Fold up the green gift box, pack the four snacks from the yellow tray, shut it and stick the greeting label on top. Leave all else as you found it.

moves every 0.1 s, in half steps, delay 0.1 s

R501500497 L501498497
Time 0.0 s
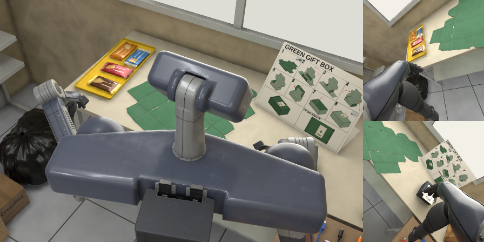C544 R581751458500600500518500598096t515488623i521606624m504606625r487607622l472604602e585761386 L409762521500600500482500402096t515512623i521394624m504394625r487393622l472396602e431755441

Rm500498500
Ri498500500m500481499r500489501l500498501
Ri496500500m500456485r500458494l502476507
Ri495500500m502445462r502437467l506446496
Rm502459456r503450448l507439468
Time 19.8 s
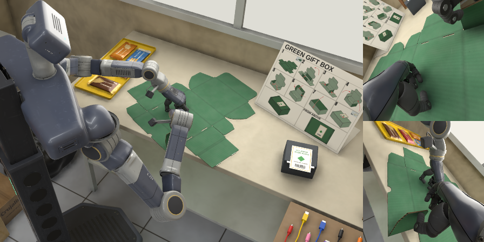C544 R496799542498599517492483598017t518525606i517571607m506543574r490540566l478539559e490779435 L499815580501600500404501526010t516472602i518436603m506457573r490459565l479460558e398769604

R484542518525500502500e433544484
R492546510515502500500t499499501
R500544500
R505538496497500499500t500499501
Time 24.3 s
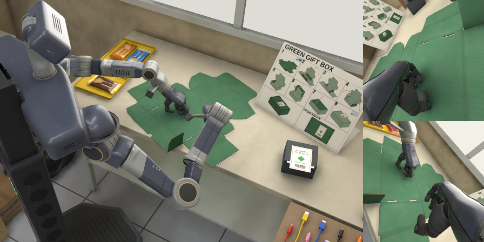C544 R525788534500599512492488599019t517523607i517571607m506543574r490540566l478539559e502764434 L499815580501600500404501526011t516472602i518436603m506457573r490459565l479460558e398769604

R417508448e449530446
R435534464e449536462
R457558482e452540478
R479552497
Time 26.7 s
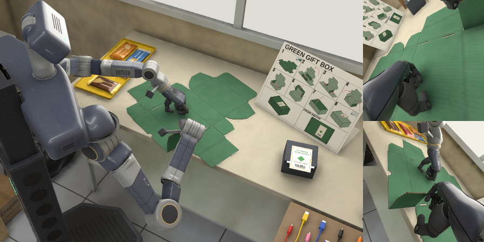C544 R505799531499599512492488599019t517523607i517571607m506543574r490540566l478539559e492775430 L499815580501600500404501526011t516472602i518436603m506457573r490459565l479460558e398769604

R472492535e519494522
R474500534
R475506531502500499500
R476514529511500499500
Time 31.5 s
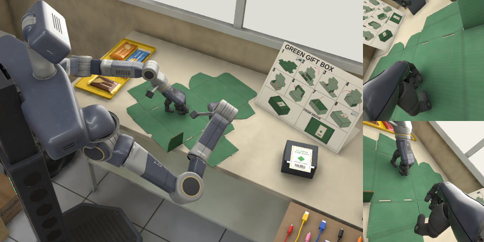C544 R530788537500599513492487599019t517523607i517571607m506543574r490540566l478539559e505762438 L499815580501600500404501526011t516472602i518435603m506457573r490459565l479460558e398769604

R413502445e455530439
R415508449e450528444
R433534465
R457558482
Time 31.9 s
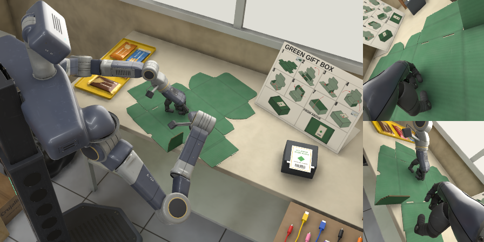C544 R512791526500599513492487599019t517523607i517571607m506543574r490540566l478539559e494769426 L499815580501600500404501526011t516472602i518435603m506457573r490459565l479460558e398769604

R479552497
R494532501
R501522502
R501518502
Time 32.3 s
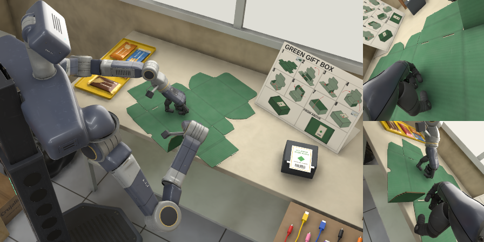C544 R509799526499599512492488599019t517523607i517571607m506543574r490540566l478539559e489774425 L499815580501600500404501526011t516472602i518435603m506457573r490459565l479460558e398769604

hold
R501504502
hold
hold
R494500507
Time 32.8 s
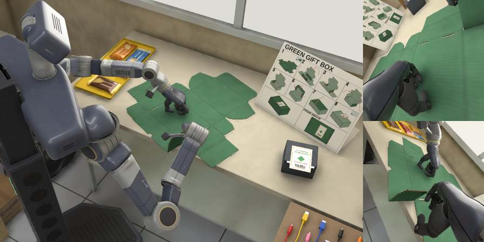C544 R510801526499599512492488599019t517523607i517571607m506543574r490540566l478539559e489774425 L499815580501600500404501526011t516472602i518435603m506457573r490459565l479460558e398769604

R491500513
R488498517
R486496517
R479488525
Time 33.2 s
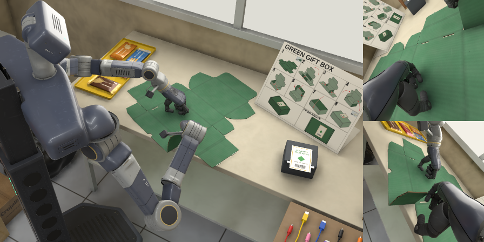C544 R507800529499599512492488599019t517523607i517571607m506543574r490540566l478539559e490775427 L499815580501600500404501526011t516472602i518435603m506457573r490459565l479460558e398769604

R474480534
R473482537e524490524
R472490535e519492522
R474500534e513500525
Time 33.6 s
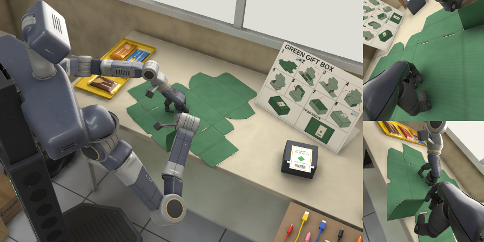C544 R501797536499599512492488599019t517523607i517571607m506543574r490540566l478539559e494773432 L499815580501600500404501526011t516472602i518435603m506457573r490459565l479460558e398769604

R476506533503500501500e506508523
R476514529510500502500
R479522525518500501500
R481532522525500502500
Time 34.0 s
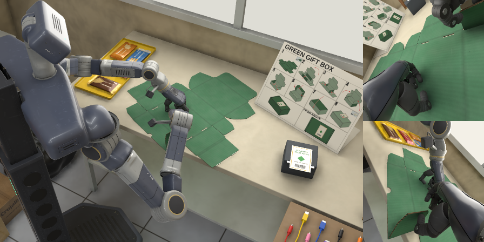C544 R496800543498598519492481598019t517523607i517571607m506543574r490540566l478539559e492778435 L499815580501600500404501526011t516472602i518435603m506457573r490459565l479460558e398769604

R486542517525500502500
R493546508516500501500
R500544500
R505538497497500499500
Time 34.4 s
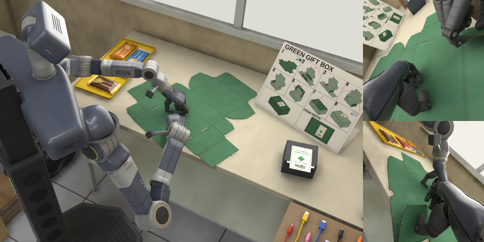C544 R494808545497595531492469595019t517523606i517571607m506543574r490540566l478539559e480785432 L499815580501600500404501526011t516472602i518435603m506457573r490459565l479460558e398769604

R506524495493500499500
R513492485491500500500t500499500
R523462474488500499500
R533448463484500499500e548456485
